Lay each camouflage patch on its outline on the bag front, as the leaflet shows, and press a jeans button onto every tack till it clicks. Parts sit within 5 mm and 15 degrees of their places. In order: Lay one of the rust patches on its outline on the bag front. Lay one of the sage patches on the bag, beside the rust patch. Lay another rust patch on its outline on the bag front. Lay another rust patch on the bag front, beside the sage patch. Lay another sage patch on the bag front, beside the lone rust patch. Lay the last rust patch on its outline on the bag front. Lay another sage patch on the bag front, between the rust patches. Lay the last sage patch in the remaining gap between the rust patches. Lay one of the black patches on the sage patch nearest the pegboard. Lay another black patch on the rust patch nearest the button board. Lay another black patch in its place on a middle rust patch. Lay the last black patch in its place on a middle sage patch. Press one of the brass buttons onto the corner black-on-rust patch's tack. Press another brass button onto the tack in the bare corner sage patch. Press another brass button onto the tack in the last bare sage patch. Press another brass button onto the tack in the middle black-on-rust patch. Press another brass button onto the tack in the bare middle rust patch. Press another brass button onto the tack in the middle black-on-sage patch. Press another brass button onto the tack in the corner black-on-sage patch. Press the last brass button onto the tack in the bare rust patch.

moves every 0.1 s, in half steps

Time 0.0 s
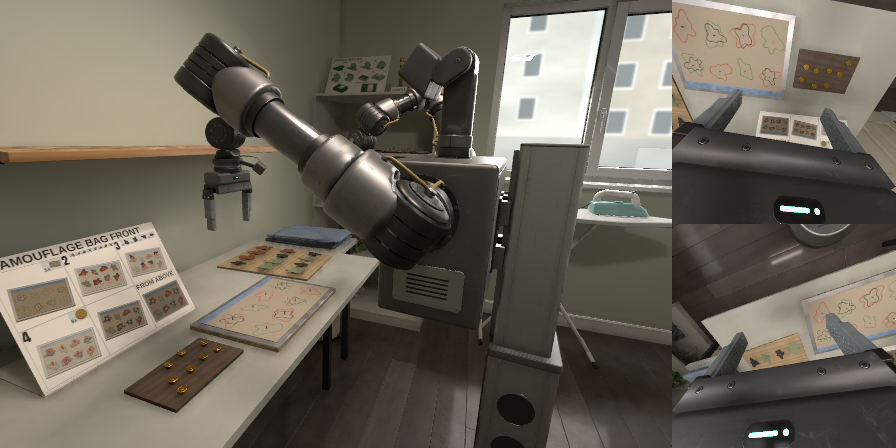C513 R520553546500600500456500410110e579457554 L437551463500600500456500410110e453475403

hold
R500496500 L500496500
R500490500e500490500 L500488500e500490500
R500478500e500478500 L500478500e500478500
R500466500e499464502 L500466500e498464499
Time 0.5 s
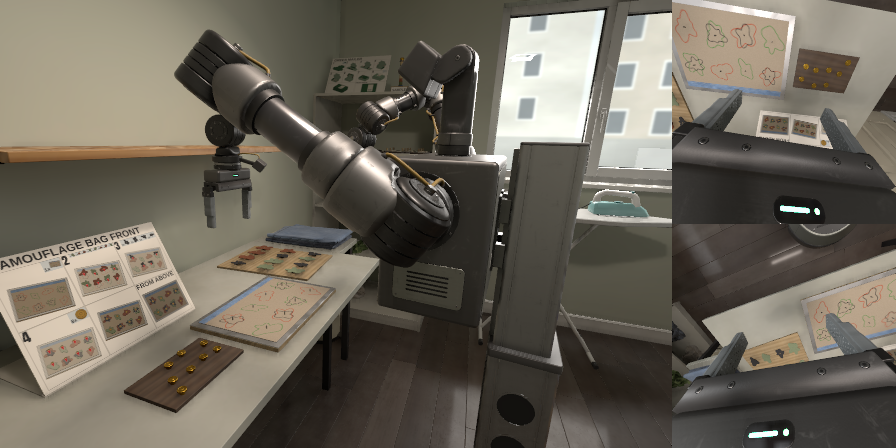C513 R520551546500600500456500410110e579455554 L437549463500600500456500410110e453473403

R501456498e500456500 L501456498e500456500
R501446498e503450497 L501446498e502450501
R501444498e506450495 L500444500e504448501
R500446500e503452497 L500446500e504450501
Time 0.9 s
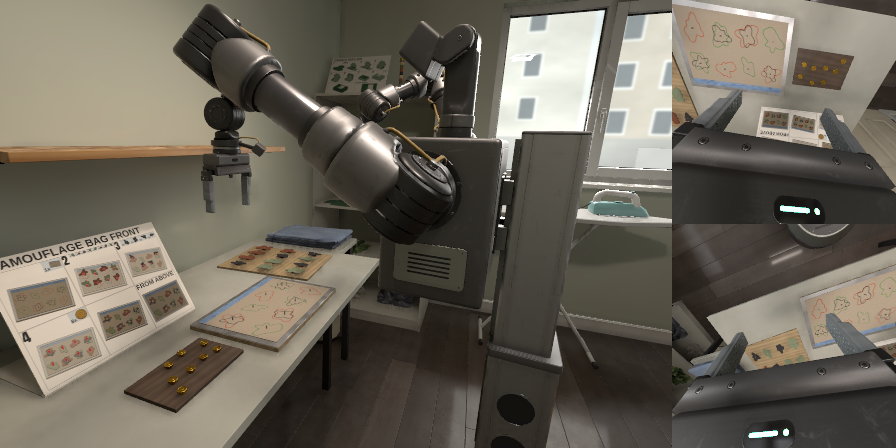C513 R520541546500600500456500410110e579446554 L437539463500600500456500410110e454463403

R502454501e500454500 L500454500e500454500
R500452500e500452500 L500452500e500454500
R500454500e499454502 L500456500e498454499
R500454500e500454500 L500454500e500454500
